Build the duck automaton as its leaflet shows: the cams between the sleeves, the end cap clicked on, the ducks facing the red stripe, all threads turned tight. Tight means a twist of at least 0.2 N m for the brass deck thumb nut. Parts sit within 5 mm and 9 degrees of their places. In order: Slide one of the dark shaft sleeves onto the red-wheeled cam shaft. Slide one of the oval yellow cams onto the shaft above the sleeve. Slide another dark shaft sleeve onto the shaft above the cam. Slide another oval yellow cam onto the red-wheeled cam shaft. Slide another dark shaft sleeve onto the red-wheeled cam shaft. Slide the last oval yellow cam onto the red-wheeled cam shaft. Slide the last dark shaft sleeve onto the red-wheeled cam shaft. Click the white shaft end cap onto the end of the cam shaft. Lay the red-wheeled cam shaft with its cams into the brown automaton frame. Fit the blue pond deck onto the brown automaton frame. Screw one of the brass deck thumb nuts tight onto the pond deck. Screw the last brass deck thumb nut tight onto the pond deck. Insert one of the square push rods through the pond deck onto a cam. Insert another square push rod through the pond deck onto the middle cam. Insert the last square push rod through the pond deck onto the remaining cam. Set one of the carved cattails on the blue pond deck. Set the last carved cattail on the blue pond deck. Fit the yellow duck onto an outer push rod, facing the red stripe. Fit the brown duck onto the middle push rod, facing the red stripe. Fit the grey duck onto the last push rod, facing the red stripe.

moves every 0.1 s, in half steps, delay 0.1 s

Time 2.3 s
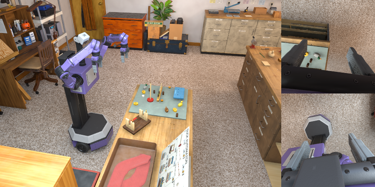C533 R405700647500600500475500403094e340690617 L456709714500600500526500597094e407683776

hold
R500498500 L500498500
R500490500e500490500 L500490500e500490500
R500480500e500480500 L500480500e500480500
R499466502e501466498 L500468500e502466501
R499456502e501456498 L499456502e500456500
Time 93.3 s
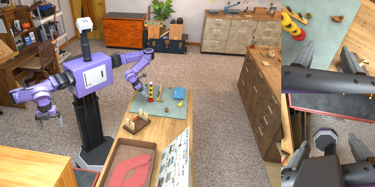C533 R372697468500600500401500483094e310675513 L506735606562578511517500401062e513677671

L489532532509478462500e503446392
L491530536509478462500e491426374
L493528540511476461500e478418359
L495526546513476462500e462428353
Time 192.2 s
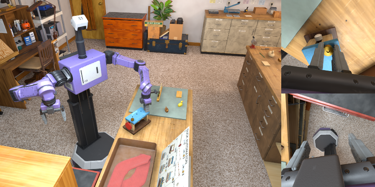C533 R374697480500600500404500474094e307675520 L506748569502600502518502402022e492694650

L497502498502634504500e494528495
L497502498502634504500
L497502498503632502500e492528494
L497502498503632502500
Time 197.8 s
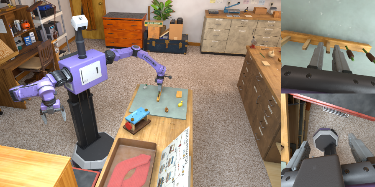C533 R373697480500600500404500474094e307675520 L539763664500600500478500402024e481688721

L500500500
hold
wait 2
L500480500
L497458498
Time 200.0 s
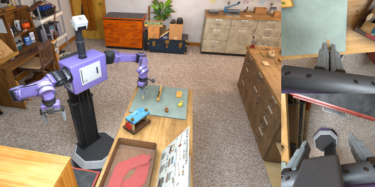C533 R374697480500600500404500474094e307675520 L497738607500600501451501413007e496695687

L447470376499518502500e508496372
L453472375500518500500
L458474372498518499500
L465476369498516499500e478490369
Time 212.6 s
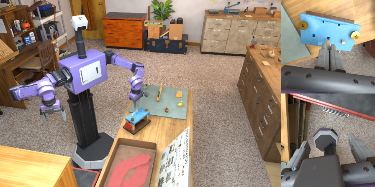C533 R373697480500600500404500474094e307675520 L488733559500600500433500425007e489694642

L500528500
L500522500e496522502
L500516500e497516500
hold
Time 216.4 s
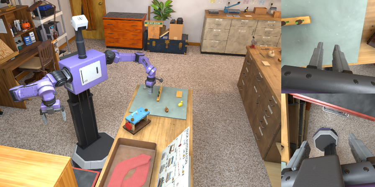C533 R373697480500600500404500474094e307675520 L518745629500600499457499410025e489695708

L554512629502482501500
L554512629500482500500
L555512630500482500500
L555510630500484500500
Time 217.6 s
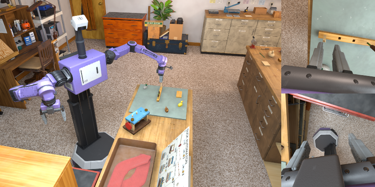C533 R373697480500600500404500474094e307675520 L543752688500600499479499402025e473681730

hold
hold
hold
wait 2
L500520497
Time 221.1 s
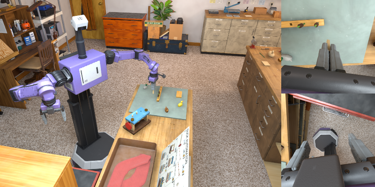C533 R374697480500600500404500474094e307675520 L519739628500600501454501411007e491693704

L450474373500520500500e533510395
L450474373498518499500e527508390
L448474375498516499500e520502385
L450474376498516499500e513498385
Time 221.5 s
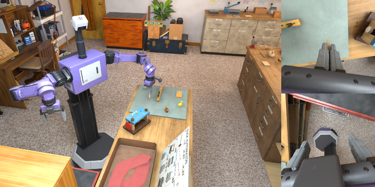C533 R374697480500600500404500474094e307675520 L511735606500600501444501417007e496694685

L450474376500516500500e505492382
L451476379500514500500e498486382
L453476383498512499500e490488386
L459480397498510499500
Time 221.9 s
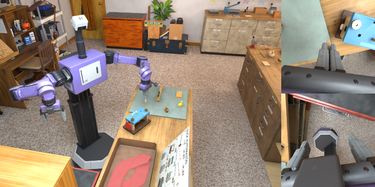C533 R374697480500600500404500474094e307675520 L502731585500600501437501422007e496692665

L466482415497508500500
L474488434497506500500
L480496450
L488510469500502500500
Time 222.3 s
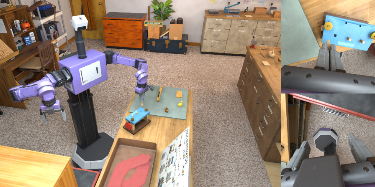C533 R373697480500600500404500474094e307675520 L497728571501600500434501425007e494690652

L493520482
L499520494
hold
hold
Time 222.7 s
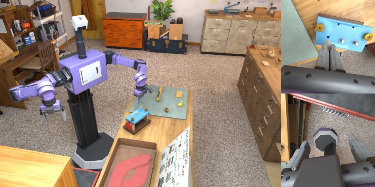C533 R373697480500600500404500474094e307675520 L495731568501600501433501426007e493691650

hold
hold
L500512500498500499500e499516502
L500522500
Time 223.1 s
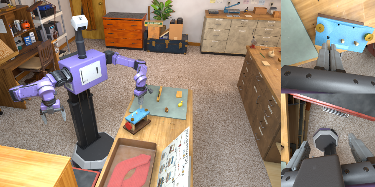C533 R373697480500600500404500474094e307675520 L495731568501600500433501426007e493692650

L499532502497500500500
L499530502
L499528502
L500522500
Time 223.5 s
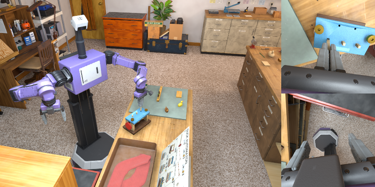C533 R374697480500600500404500474094e307675520 L495736568501600499433500426007e493695651

hold
hold
L500502500
hold
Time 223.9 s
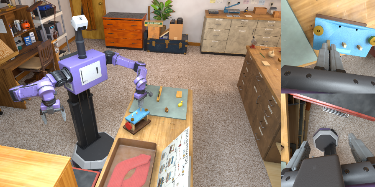C533 R373697480500600500404500474094e307675520 L495738568501600499433500426007e492696651

hold
L500514500
L500530500
L500544500e494528501
L500544500e493530502
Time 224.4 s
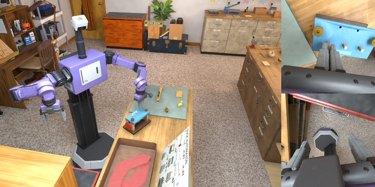C533 R373697480500600500404500474094e307675520 L495742568501600499433500426007e492698651

L500538500
L500526500
L500516500
hold
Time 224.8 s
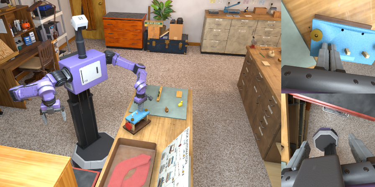C533 R373697480500600500404500474094e307675520 L495747568501600499433500426007e491702652

hold
hold
hold
L500500500500500500515
hold
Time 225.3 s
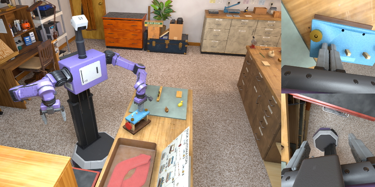C533 R373697480500600500404500474094e307675520 L495748568501600499433500426009e491702652

hold
hold
L500486500
L499462502
L512452521e511480518
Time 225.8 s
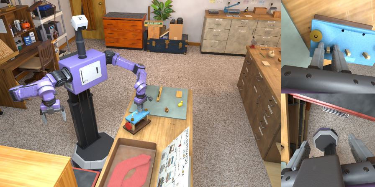C533 R373697480500600500404500474094e307675520 L495747568501600499433500426022e491701652

L528460556e519486551
L549480591500500500506e523498587
L560498614e521502610
L565508623e514504615
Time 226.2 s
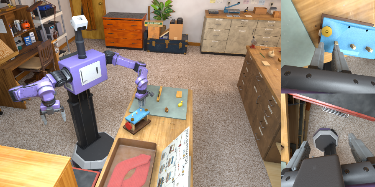C533 R373697480500600500404500474094e307675520 L500741577501600499433500426028e495699663

L566512626e506504616
L566514626e499502612
L566512626502500501500e492498611
L566514626e487494605
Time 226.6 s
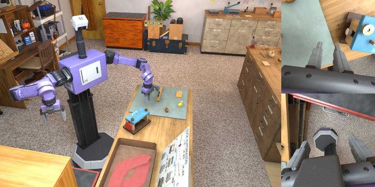C533 R373697480500600500404500474094e307675520 L512742598501600499433500426028e495700683

L566514626e482492599
L566514626
L564512625
L561512620
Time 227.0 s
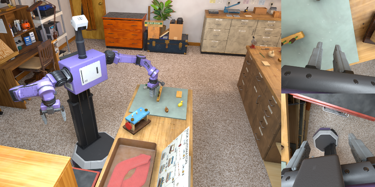C533 R374697480500600500404500474094e307675520 L523745619500600499433499426028e492698700

L556512609503500500500
L546516586
L532526558
L516528532
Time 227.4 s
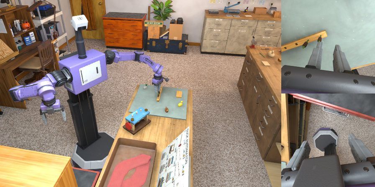C533 R373697480500600500404500474094e307675520 L532747637500600500433500426028e488694709

L506522515
hold
hold
hold
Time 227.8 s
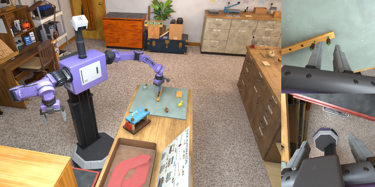C533 R373697480500600500404500474094e307675520 L533751640500600500433500426028e488694710

L498514499e500512497
L500530497
L500546497
L500550497
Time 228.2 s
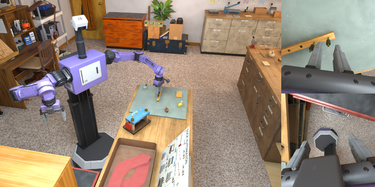C533 R373697480500600500404500474094e307675520 L533754639500600500433500426028e488697710

L500544500
L500534500
L499520502
hold
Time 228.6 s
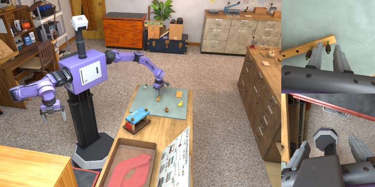C533 R374697480500600500404500474094e307675520 L533761639500600500433500426028e488698709

hold
L500500500500500500472
hold
hold
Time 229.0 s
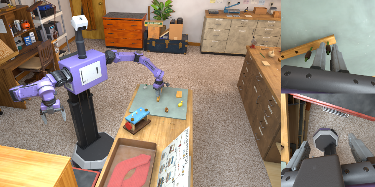C533 R373697480500600500404500474094e307675520 L533761639500600500433500426011e487698709

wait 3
L500478500
L500456497
L495430486
L486416472
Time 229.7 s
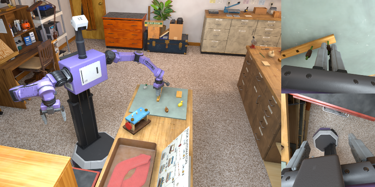C533 R374697480500600500404500474094e307675520 L533756639500600500433500426011e488696709

L474414444e517498468
L464420418
L457428401
L453432393
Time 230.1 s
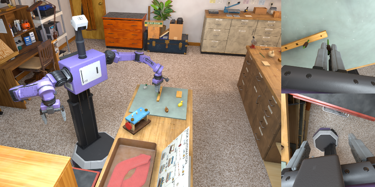C533 R373697480500600500404500474094e307675520 L529743630500600500433500426011e491696702

L451440389
L450448386499500502500e526490407
L449458385e521494401
L447466381e516492395
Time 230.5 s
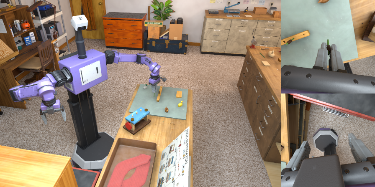C533 R373697480500600500404500474094e307675520 L521733611500600500433500426011e496694687

L446476378e509492390
L445482377e502492390
L446486378e495490389
L445488377e487490390
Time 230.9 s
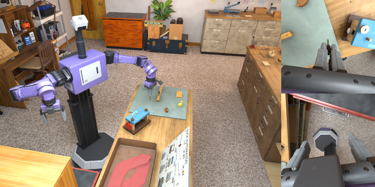C533 R374697480500600500404500474094e307675520 L511729590499600500433500426011e497693668

L445488377e479488385
L446490378e469488380
L447488381e462484387
L450490386e454486391
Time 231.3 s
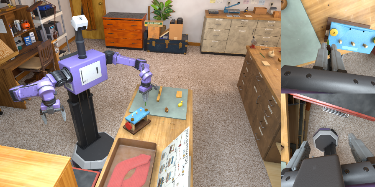C533 R374697480500600500404500474094e307675520 L502727569499600501433500426011e492690648

L457492401
L464496418
L472498437
L479504452
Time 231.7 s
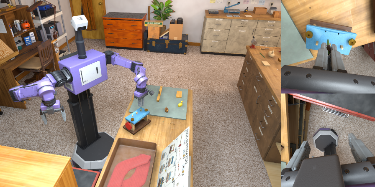C533 R373697480500600500404500474094e307675520 L495726553500600501433500426011e484687633

L488514469
L495524484
L499522494
hold
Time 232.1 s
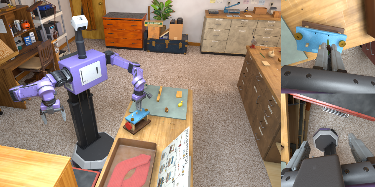C533 R373697480500600500404500474094e307675520 L492728547500600500433500426011e481688629

hold
hold
hold
L500510500498502499500e500514503
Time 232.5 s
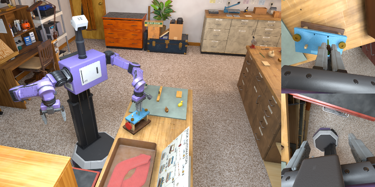C533 R373697480500600500404500474094e307675520 L492729547500600500433500426011e481688630

L500522500
L500532500497500498500
L502532501
L502528501
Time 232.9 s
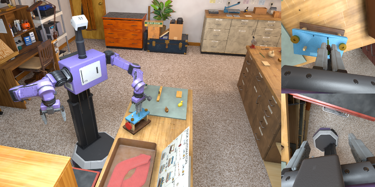C533 R373697480500600500404500474094e307675520 L492733547501600498433499426011e482691631

L500522500
L500514500
hold
hold
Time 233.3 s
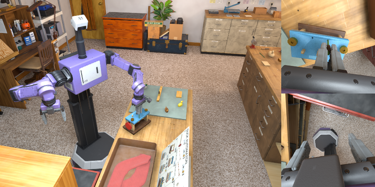C533 R373697480500600500404500474094e307675520 L492736547501600498433499426011e482693631

hold
L500506500
L500510500
L500514500
L500514500
hold
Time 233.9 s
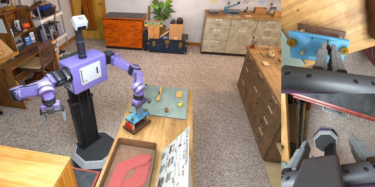C533 R373697480500600500404500474094e307675520 L492738547501600498433499426011e482694631

hold
hold
hold
L500500500500500500515
hold
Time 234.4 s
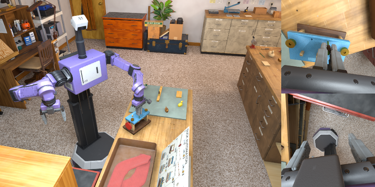C533 R373697480500600500404500474094e307675520 L492739547501600498433499426011e482694631

hold
hold
L500486500
L499464502e501486498
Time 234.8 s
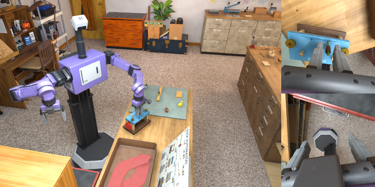C533 R373697480500600500404500474094e307675520 L492739547501600498433499426026e482694631

L507448518e512484514
L520448547e531490543
L534466582500500500503
L546492609
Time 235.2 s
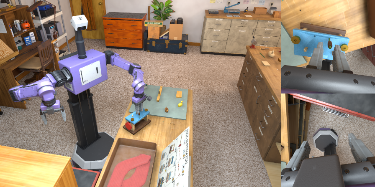C533 R373697480500600500404500474094e307675520 L494731551501600498433499426026e486692637

L552512625e554518615
L554522629e544524622
L552524631e534522625
L551524630e525516621
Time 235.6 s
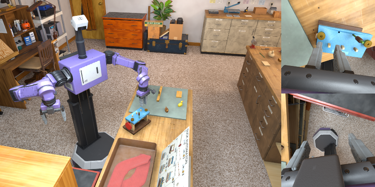C533 R374697480500600500404500474094e307675520 L504733574501600497433499426029e494695657

L552524631503500502500e515514621
L552524631e506512619
L554524632e497510618
L552524631e490506617
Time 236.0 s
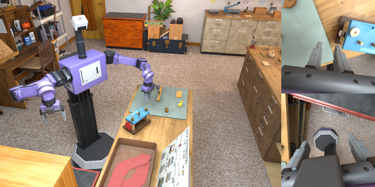C533 R373697480500600500404500474094e307675520 L512736593501600498433499426029e496697678

L554524629e484502612
L552524631e479496606
L554524629e474490603
L554522629e470486595
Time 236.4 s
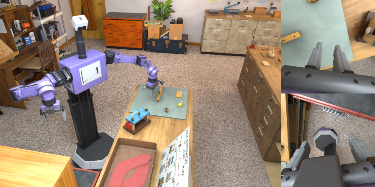C533 R373697480500600500404500474094e307675520 L521740615500600498433499426029e493697697

L552522628503500500500e466482589
L552522628e465478581
L548522623
L547520612502500501500
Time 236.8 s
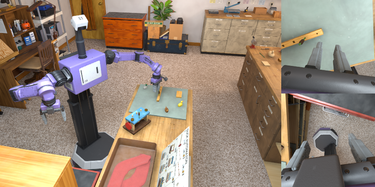C533 R374697480500600500404500474094e307675520 L530744637500600499433500426029e487694711

L536524589
L525532561
L513532532
hold
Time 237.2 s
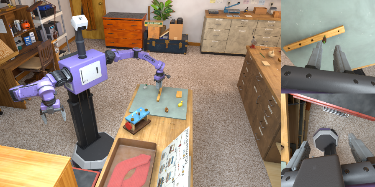C533 R373697480500600500404500474094e307675520 L536749651500600500433500426029e484691717

L502508504
hold
hold
hold
L498516499
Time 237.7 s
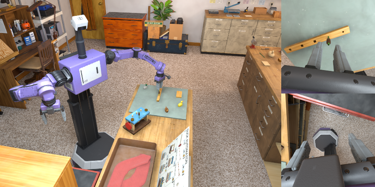C533 R373697480500600500404500474094e307675520 L536751652500600500433500426029e484691717

L500532497
L498546499
L498548499
L500544500
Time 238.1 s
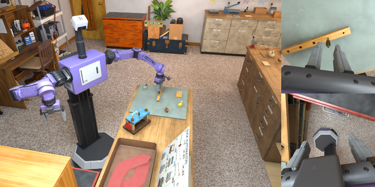C533 R373697480500600500404500474094e307675520 L536756652500600500433500426029e484692717

L500534500
L500520500
hold
hold
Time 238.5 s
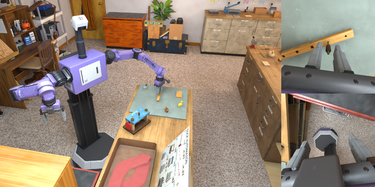C533 R374697480500600500404500474094e307675520 L536761652500600500433500426029e484693716

L500500500500500500471
hold
hold
hold
